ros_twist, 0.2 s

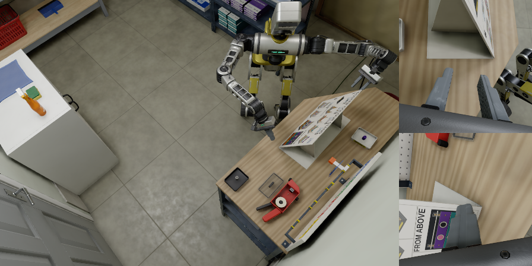R 644 -3 120, 44 51 -74, -4 -82 -58, 0. L 312 436 163, 38 -47 -80, -77 -64 1, 36. Base. Camera 1370 -146 1544, -44 -16 -88, -15 98 -10

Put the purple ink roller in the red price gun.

right_twist: {linear: {x: 0.000, y: 0.000, z: 0.000}, angular: {x: 0.00, y: 0.00, z: 0.00}}
right_gripper: {position: 0.000}
left_twist: {linear: {x: 0.147, y: 0.160, z: -0.092}, angular: {x: 0.19, y: 0.18, z: 0.47}}
left_gripper: {position: 0.036}
cmd_vel: {linear: {x: 0.000, y: 0.000}, angular: {z: 0.00}}
